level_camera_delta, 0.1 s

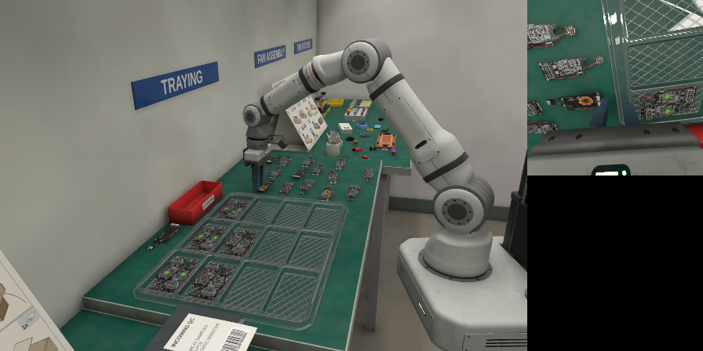R -34 486 1212, -3 100 0, -37 -1 -93, 25. Base. Camera 1410, -1 35 94, 100 3 0

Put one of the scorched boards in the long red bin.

R504507530500501497500 B500500500
